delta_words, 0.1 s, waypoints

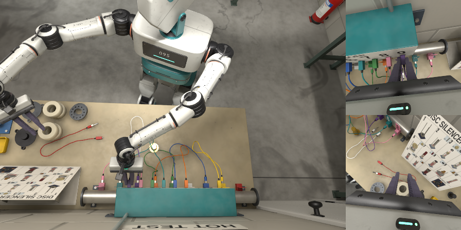R -516 951 235, 24 90 -36, -82 -1 -57, 30. L -106 1000 16, 0 90 -44, -100 0 0, 15. Base. Camera 1214, 9 94 32, 100 -9 0

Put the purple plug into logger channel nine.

R near 1 cw 1 L near 12 tipaway 0 close 15 B500500500
